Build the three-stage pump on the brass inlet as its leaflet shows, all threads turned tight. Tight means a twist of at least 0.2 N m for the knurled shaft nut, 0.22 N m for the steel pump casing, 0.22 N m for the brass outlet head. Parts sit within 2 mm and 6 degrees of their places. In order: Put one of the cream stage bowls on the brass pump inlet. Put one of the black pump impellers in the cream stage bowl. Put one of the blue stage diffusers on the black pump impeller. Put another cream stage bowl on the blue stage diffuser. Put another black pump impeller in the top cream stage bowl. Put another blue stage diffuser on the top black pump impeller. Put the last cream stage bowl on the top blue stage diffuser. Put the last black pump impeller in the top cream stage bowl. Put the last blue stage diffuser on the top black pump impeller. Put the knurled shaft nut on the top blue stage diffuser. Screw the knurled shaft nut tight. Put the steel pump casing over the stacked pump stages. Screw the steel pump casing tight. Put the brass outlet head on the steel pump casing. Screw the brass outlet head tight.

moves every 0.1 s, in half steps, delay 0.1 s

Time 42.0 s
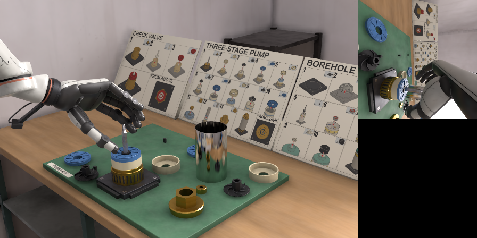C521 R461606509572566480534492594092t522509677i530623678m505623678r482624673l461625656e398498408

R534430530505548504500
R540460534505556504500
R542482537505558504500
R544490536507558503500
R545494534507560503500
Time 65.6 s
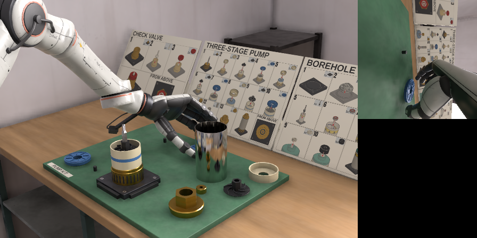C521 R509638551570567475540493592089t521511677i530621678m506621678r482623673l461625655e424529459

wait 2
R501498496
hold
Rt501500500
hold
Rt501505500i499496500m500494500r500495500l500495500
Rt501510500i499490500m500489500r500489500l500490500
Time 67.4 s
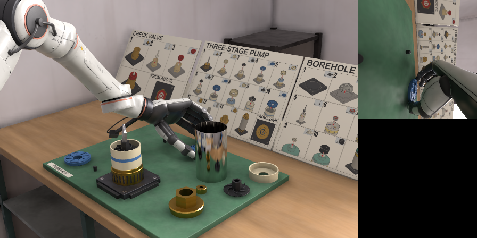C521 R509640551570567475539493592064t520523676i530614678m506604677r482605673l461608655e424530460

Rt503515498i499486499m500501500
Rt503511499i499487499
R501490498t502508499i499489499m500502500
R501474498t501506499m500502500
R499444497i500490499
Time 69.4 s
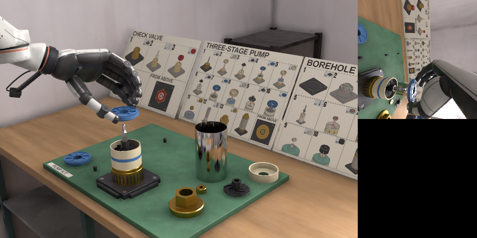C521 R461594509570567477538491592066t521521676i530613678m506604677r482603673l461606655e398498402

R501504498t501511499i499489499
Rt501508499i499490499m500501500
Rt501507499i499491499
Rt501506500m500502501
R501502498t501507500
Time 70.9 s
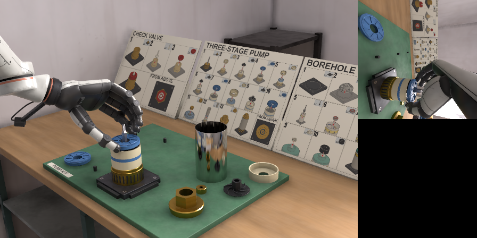C521 R461613509570567476539492592067t521520677i530612678m506605678r482602673l461606655e399500416

hold
R499500497t501510499
Rt502511499i499491499m500499499
hold
Rt502508500i499493500
Rt501503500i500498500m500501501
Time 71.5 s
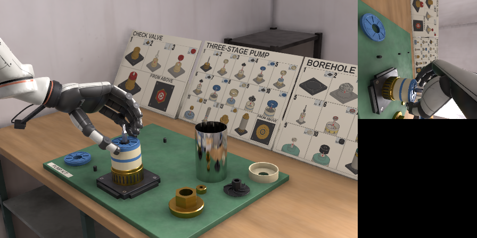C521 R461613509570567476539492592066t521520677i530612678m506604677r482602673l461606655e399500416

Rt500499500i501500500r500501500l500501500
Rt500498500i501501500m500502501r500502500l500502500
Rt500498500i500501500m500503500r500503500l500503500
Rt500498500i500502500m500504500r500503500l500503500
Rt500495500i500506500m500508500r500507500l500507500
Rt501491500i500510500m500514500r500517500l500517500
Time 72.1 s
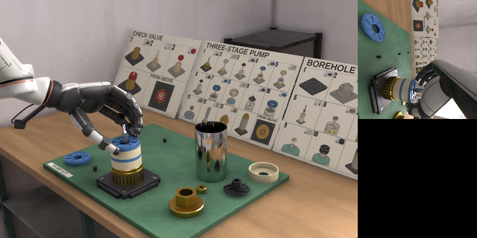C521 R461613509570567476539492592073t520517677i530615678m506609678r482606673l461609655e399500416

Rt501493500m500513500r500517500l501512501
Ri499503500
Rl500501500
Rl499503499
hold
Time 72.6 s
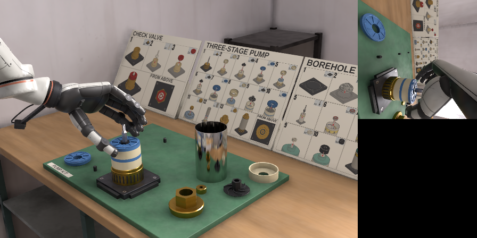C521 R461613509570567476539492592093t521509677i530623678m506623678r482624673l462624656e399500416

hold
R501496498
R501484498
R503468497
R516446497503504503500
R536434501506508507500
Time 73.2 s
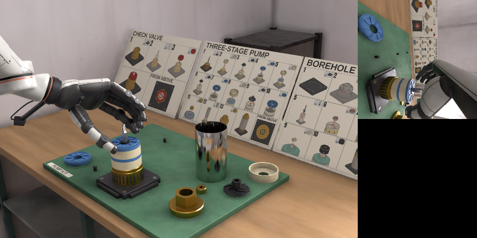C521 R461610509570567476539492592093t521509677i530623678m506623678r482624673l461626655e399499414

R574450502513516516500
R610474503519524522500
R629484504523528524500
R629486504526530522500
R627486503526530521500
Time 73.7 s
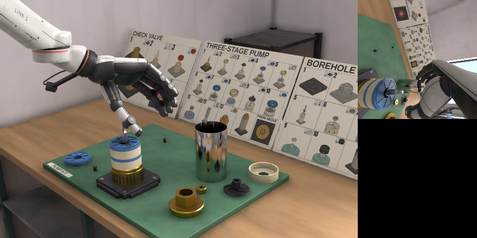C521 R482600510554580474556489582093t521509677i529623678m506623678r482624673l461626655e403499412

R627488503525528520500
R627488503525528520500
R630488502526528521500
R628488501526528521500
R629490499526528521500
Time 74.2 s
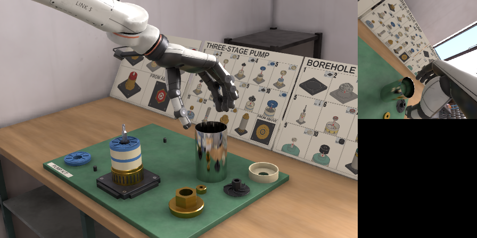C521 R515598512527594482579489560093t521509677i529623678m506623678r482624673l461626655e417504422

R624502500525528520500
R622518499523528519500
R594554499518522513500
R569588498514516507500
R535610498509508504500
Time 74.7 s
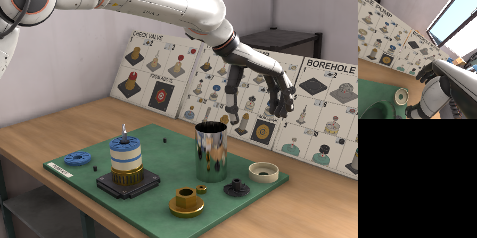C521 R546602514504600497593497537093t521509677i529623678m506623678r482624673l461626655e439516432

R511610498504504500500
R498590499
R496564499
R498532499
hold
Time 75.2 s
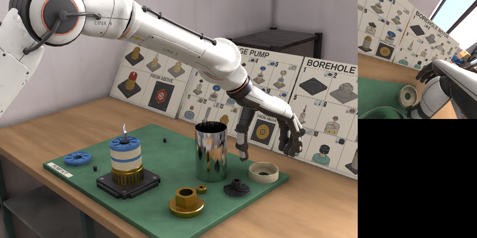C521 R551627514502600501594498533093t521509677i529623678m506623678r482624673l461626655e447524436

R498498499
hold
hold
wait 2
R496500499
hold
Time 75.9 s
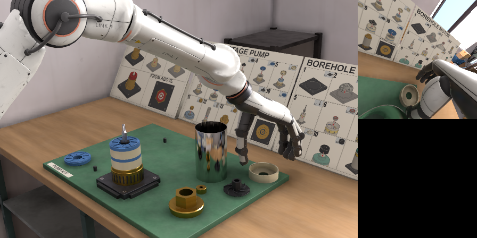C521 R551629514502600501594497533093t521509677i529623678m506623678r482624673l461626655e447525436

R498498499
hold
hold
R499516497
R499532497
R499540497
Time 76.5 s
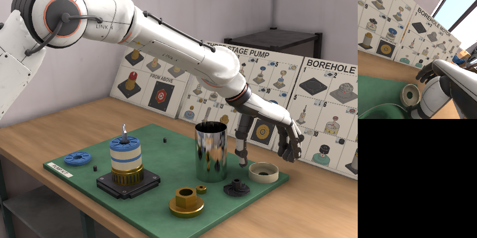C521 R551633514502600501594498533093t521509677i529623678m506623678r482624673l461626655e448526437

R499534497
R499524497
R499514497
hold
R500500500
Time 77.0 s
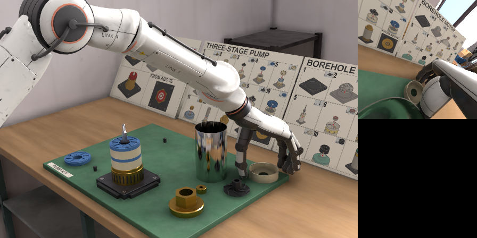C521 R551639514502600501594498533093t521509677i529623678m506623678r482624673l461626655e449528438

hold
hold
Rt500502500i500498500m500497500r500498500l500496500
Rt500508500i500493500m500492500r500492500l500490500
Rt500512500i500489500m500488500r500489500l500489500
Rt500511500i500490500m500495500r500490500l500495500
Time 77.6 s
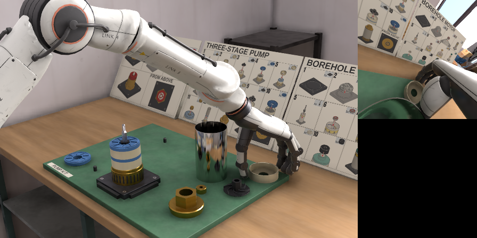C521 R551639514502600501594498533082t521514677i529618678m506618678r482619673l461618655e449528438

Rt500503500i500499500m500499500l500498500
Rt500508499i500497499m500498499r500497500l500498500
Rt501515498i500493499m500495499
Rt501515498i500492499
Rt501516498i500489499m500492499r500497500l500497500
Ri500488499r500496500l500496500
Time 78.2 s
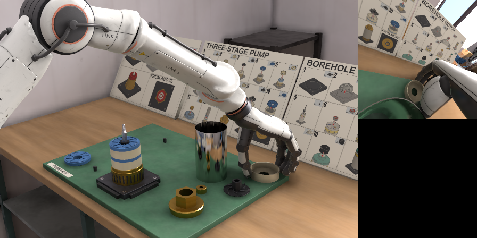C521 R551639514502600501594498533070t522522676i530614678m506614678r482611673l461613655e449528438

hold
hold
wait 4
R499494497
R499484497
R498466499
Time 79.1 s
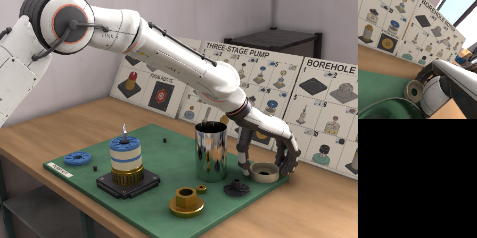C521 R551639514502600501594498533070t522521677i530613678m506612678r482607673l461609655e449528438

R498438499
R498412499
R496392499
R490384498
R471386498500498500500
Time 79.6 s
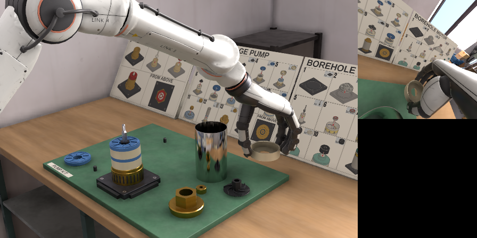C521 R551621514503600501594497533070t522521677i530613678m506612678r482607673l461609655e445522435

R446400497499496502500
R414428496499494502500
R394458492499494502500
R381478492497494501500
R377486492497494501500
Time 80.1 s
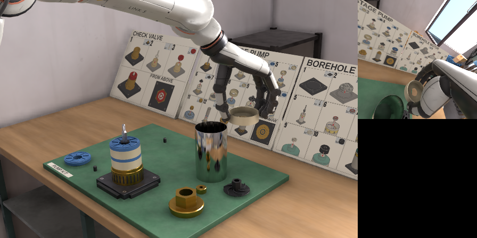C521 R534598513503600502593496536070t522521677i530613678m506612678r482607673l461609655e429509426

R377492492499492502500
R379492493499492504500
R379492491499494504500
R379492493499494504500
R375490492499492504500t500516498i499490499
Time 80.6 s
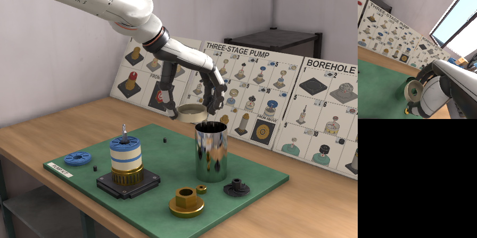C521 R501595511504600502591495542070t522521677i530613678m506612678r482607673l461609655e410500413

R381490492499492504500
R381492492499492504500
R388494492499494504500
R419506495498496506500
R450518496498496506500
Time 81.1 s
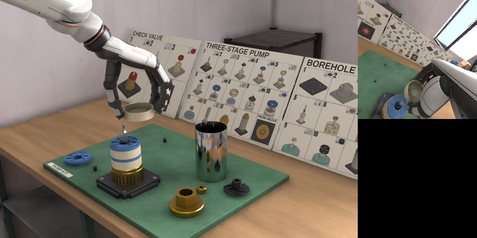C521 R469592510505600503588495547070t521521677i529613678m505612678r482607673l461609655e398497398

R477516498
R494506498
R501500498499500502500
hold
hold
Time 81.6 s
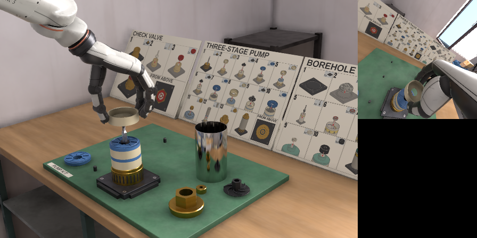C521 R462595509503600502587497549070t521521677i529613678m505612678r482607673l461609655e397497397

R499516497498500499500
R496534499
R496550499
R499556497
R501542498
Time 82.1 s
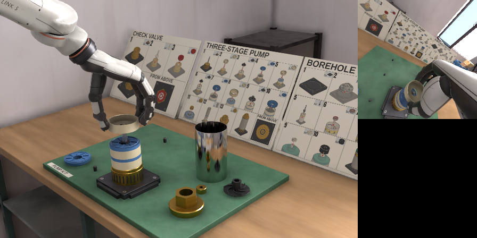C521 R462602509503600500587497549070t521521677i529613678m505612678r482607673l461609655e399497400

R499526497
R499514497
R501510498
R501506498
hold
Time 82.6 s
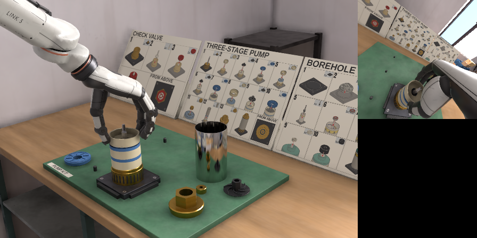C521 R462609509503600501587497549070t521521677i529613678m505612678r482607673l461609655e400498403

hold
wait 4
R501500496
hold
hold
hold
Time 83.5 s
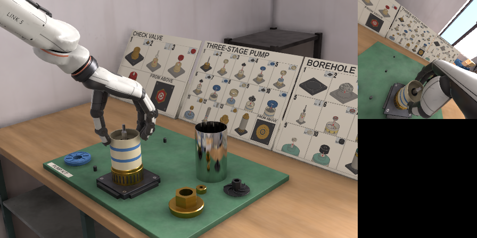C521 R462610509503600501587497549072t521520677i529613678m505613678r482607673l461609655e400498403

Rt500508500i500495500m500497500
Rt500501500i500499500m500499500
Rt500499500i500501500m500501500r500501500l500501500
Rt500499500i500502500m500502500r500502500l500502500
Rt500498500i500502500m500502500r500503500l500503500
Rt500498500i500503500m500503500r500504500l500504500
Rt500491500i500508500m500508500r500512500l500512500
Rt500492500i500506500m500507500r500513500l500512500
Rt500495500
Rl501501500
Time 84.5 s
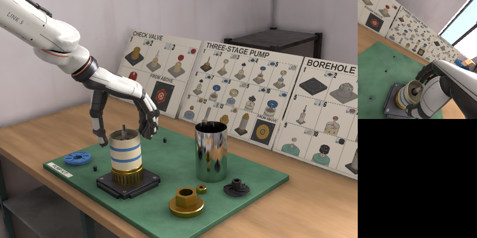C521 R462610509503600501587497549088t521512677i530622678m505621678r482619673l461623655e400498403

Rl500501500
hold
R501490498
R501476498
R501464498
R500458500
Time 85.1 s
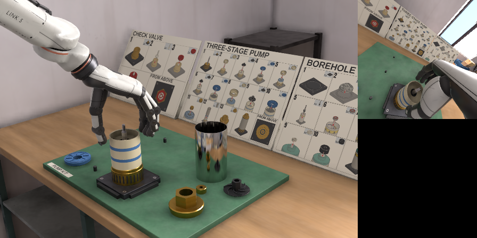C521 R462608509503600501587497549090t521511677i530622678m505622678r482623673l461626655e399498402

R498466499
R501482498
R501496498
hold
hold
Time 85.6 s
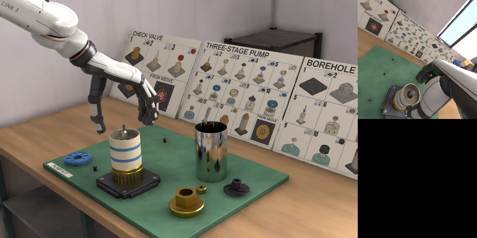C521 R462601509503600501587497549090t521511677i530622678m505622678r482623673l461626655e398497399

R503474497t500505500i500494500m500494500r500495500l500494500
R515452495498498499500t500511500i500489500m500489500r500489500l500488500
R547452488499494497500t500511500i500488500m500488500r500489500l500488500
R582468482496490499500t500511500i500488500m500488500r500488500l500489500
R604488479496488499500t500509500i500488500m500488500r500488500l500488500
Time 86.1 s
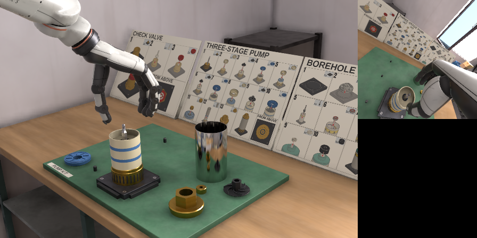C521 R466594508504600500586497551070t521520677i530611678m505612678r482613673l461614655e398497398

R611504478497488497500t500509500i500488500m500488500r500487499l500488500
R610512475497488497500t500510500i500495500m500494500r500494499l500495500
R612514474498488495500t500510500i500495500m500495500r500494500l500496500
R612514476498488495500t500501500m500499500
R612514476498490495500t500505498i500493499m500495499
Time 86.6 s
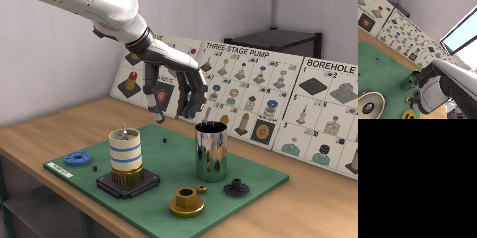C521 R496595503505600496579499561041t521535677i530597678m505597678r482598672l461600655e406498406

R612520476498490495500t500501500i500499500m500499500
R607530476498488495500t500508499i500498500m500498500
R591554479498490495500t500499501i500502501m500500501
R570580484500494496500t500502500i500499500m500499500
R538598491501496496500t500498501i500501500m501500500
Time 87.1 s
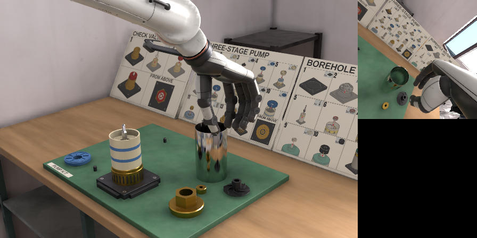C521 R525603497507599493572500569032t521541676i530593678m505594678r482595673l461598655e423503415

R515600495
R501582496t500499500
R497560497
R496530499m499500500
R496510499
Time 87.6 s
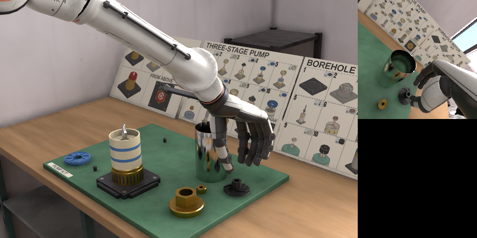C521 R531626495508599494571499571034t521539677i530594678m506594678r482595673l461598655e433509421

hold
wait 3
R498498499
hold
R498498499
hold
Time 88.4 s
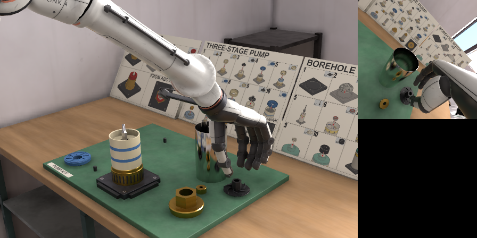C521 R531627496509599494571498571034t521539677i530594678m505594678r482595673l461598655e433509421

hold
R498514499498502499500
R498532499
R498540499500502500500
R499534497500504500500
R499522497
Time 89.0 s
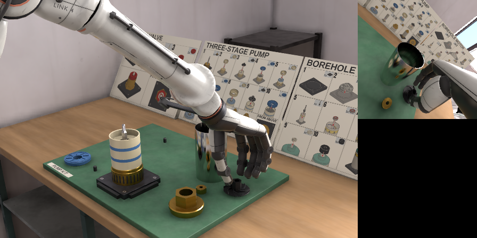C521 R531634496509599493572499570034t521539677i530594678m505594678r482595673l461598655e435511423

R498514499
R498506499
hold
hold
Rt500503500i500497500m500497500r500497500l500497500
Rt500508500i500491500m500491500r500491500l500491500
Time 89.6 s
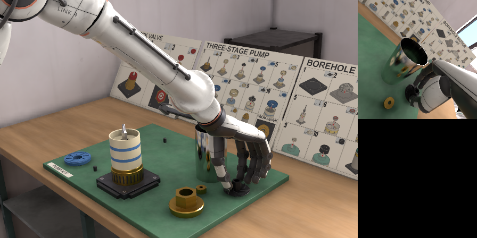C521 R530637496509599493572499569034t521539677i530594678m505594678r482595673l461598655e437512424

Rt500512500i500487500m500488500r500487500l500488500
Rt500501500i500499500m500499500r500493500l501493500
Rt500505499i500497499m500499499r500494500l501494500
Rt501511496i500494497m501498498
Rt501516495i500490497m501494498r500499500l500498500
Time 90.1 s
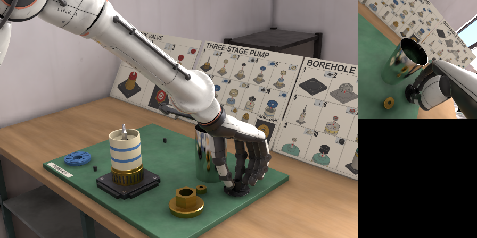C521 R530637496509599493572499569016t521548676i530585678m505586678r482582673l461585655e437512424

Rt501510497i500494498r500498500l500498500
hold
hold
Rt500509498
hold
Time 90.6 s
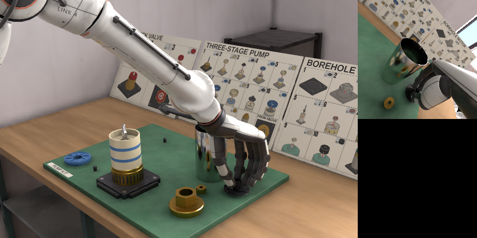C521 R530637496509599493572499569013t522550676i530583677m506585678r482579673l461583655e437512424

hold
hold
R501496498
R499482497
R499462497
R498430499t500510497i499494499
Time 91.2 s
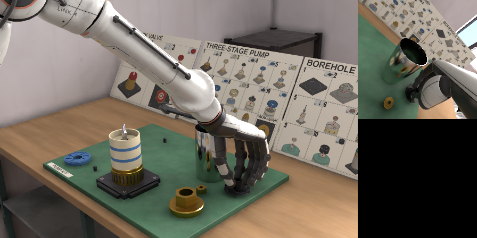C521 R531636496509599493572499569013t522550676i530583677m506585678r482579673l461582655e436512424

R498402499
R496380500t500511496i499494498m500495498
R487378501500502500500t500513496i500493497m500494498
R459386506500506500500t500514496i500492497
R427402513499512502500
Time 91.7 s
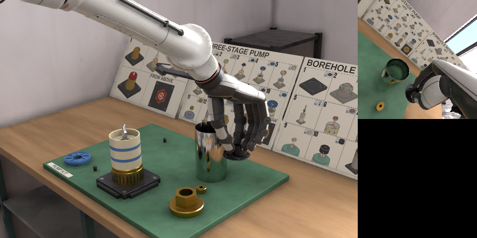C521 R529610496510599493573498568012t522551676i530583678m506585678r482579673l461582655e426505417

R399436520499518502500m500493498l500499500
R384464525499522502500
R375482526497522501500
R371484524497522501500
R371486524499522502500
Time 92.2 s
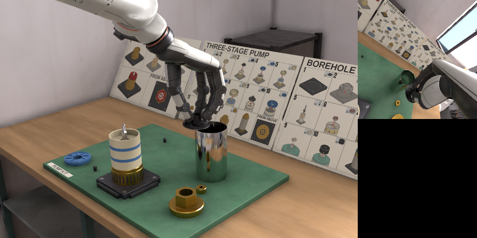C521 R503594501508599493583497555011t522551676i530583677m505585678r482579673l461582655e408499409

R373486525499522504500
R375488526497522503500
R382492524497520503500
R413504516499514504500
R447516510499510504500
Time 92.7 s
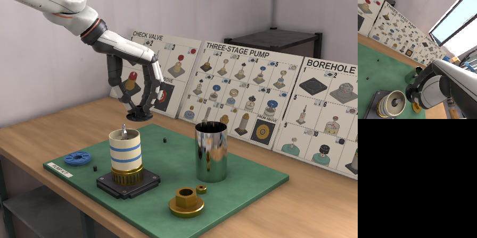C521 R469590508508599491593496537011t522551676i530583677m505585678r482579673l461581655e400498404

R477514504t499513496m501493497
R493506502
hold
Rt499510497i499494499
Rt499508498i499496499m501494497
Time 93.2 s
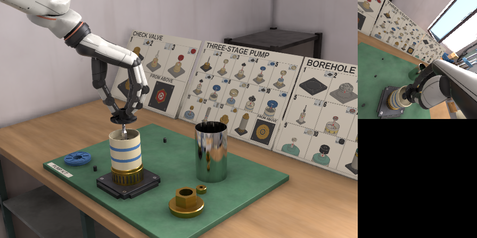C521 R462592510506599490595498532011t522551676i530582677m505585678r482579673l461581655e400498406

hold
hold
Rt499509497
hold
hold
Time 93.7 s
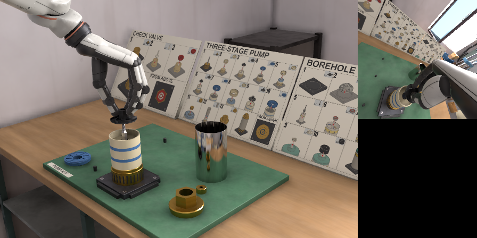C521 R462592510506599490595498533012t522550676i530582678m506584678r482579673l461581655e400498406

R500502496500496500500
R497506497503490499500
R496508499503486499500t499510497
R497508497
R501510498500496500500t499512496i500495498m501494497
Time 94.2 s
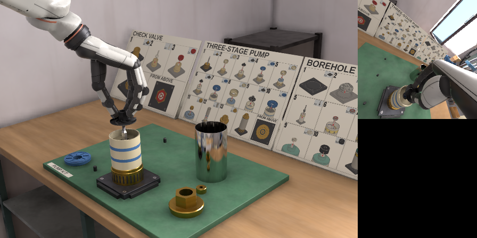C521 R461594510507599491592497539012t522550676i530582678m506584678r482579673l461581655e399498404

R501510498t499510497i500496499
R499510497502498501500t498509497m500494498
R499510497
R501510498501498498500
R501510498
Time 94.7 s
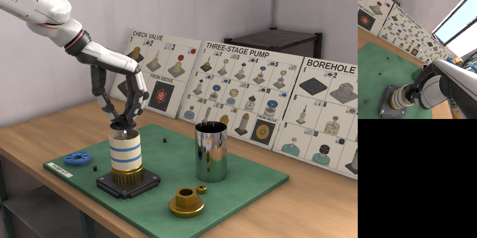C521 R461597510507599492591497541012t521550676i530582678m505585678r482579673l461581655e399498404

R499510497500498500500
R499510497
R501510498
R501510498
R501510498
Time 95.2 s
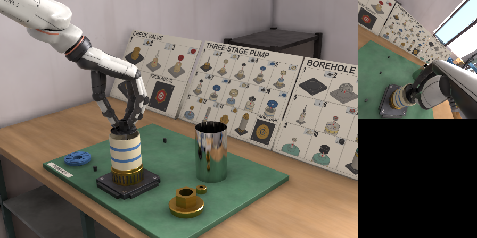C521 R461600510507599492591497542012t521550676i530582678m505585678r482579673l461581655e400498405

R501510498
R499508497
R499504497
hold
hold
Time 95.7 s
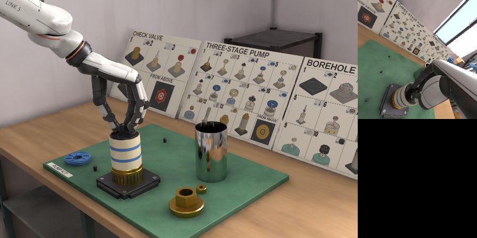C521 R461603510507599492591497542012t521550676i530582678m505585678r482579673l461581655e400498406

R501506496t500509498i499497499m501493497
R501514496
R501514498
R499510497t500510497i499496499
R499508497t500511497
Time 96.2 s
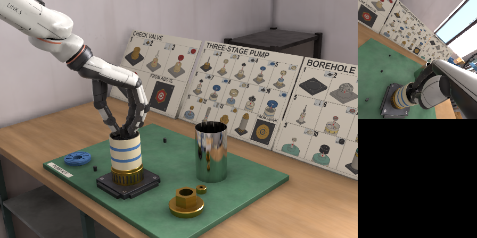C521 R461605510507599492591497542012t522550676i530582678m506584678r482579673l461581655e400498407

R501508496
Rt499511496i500495498
Rt499512496i500494498m501493497
Rt499514495m501492496
R499502497
hold
